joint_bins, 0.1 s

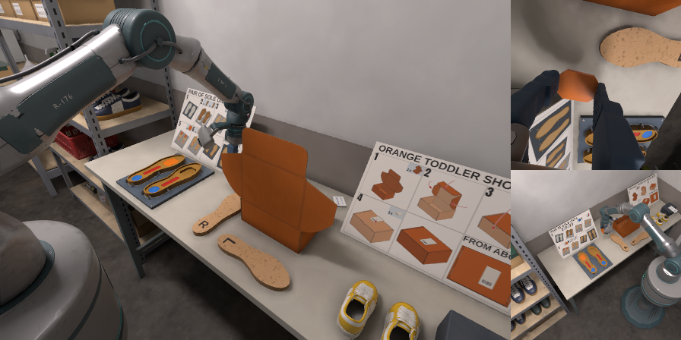R joints 13 61 69 3 57 -77, 675 -141 91, -11 7 -99, -88 46 13, 58. Torso joints 303. Base. Camera -56 -512 613, 78 30 -54, 37 -93 1

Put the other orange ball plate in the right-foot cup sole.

120 124 136 129 124 130 139 128 128 128 128
